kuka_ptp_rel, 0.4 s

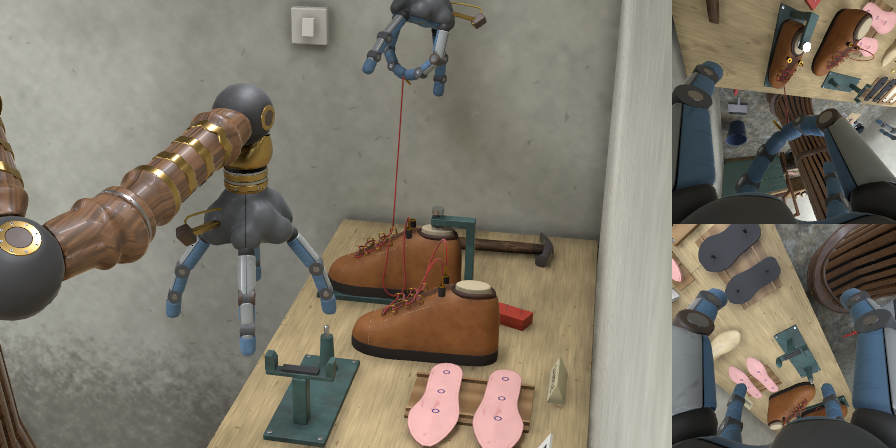R joints 73 61 -103 134 60 -101 -29, 467 -260 1074, 0 0 -100, 0 100 0, 195, tips 0 -110 179, 109 0 179, 0 109 179, -109 0 179. L joints -11 90 97 63 -96 -106 83, 745 410 1213, -28 -27 -92, 71 -71 0, 0, tips 0 7 163, 115 0 177, 0 -9 163, -115 0 177. Torso joints 546. Base. Camera 549 -1652 1790, 3 92 -39, 100 -3 -1

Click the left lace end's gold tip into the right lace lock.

L: PTP_REL {A1 0.04, A2 -0.12, A3 0.00, A4 -0.03, A5 0.10, A6 0.06, A7 -0.02}
